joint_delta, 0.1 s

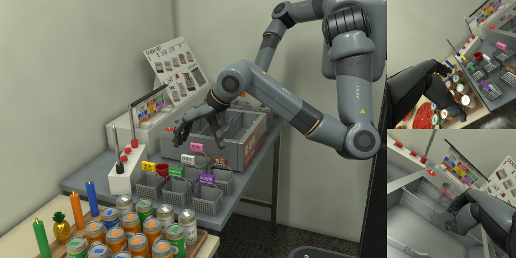R joints 72 45 -112 102 15 -56 117, 568 -66 145, 9 0 -100, 100 0 9, 20, tips 17 29 123, 25 65 124, 6 65 125, -13 40 67. L joints -17 22 25 136 37 -88 -4, 397 428 288, 0 0 -100, -100 0 0, 96, tips 17 13 122, 29 -106 123, 6 -107 125, -18 -107 121. Torso joints 786. Base. Camera 3 1278 741, 40 -82 -40, -91 -42 -5

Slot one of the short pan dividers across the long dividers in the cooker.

R500500500500500500500501t500500500i500500500m500499500r500500500 Lt500500500i500500500m500500500r500500500 B500500500
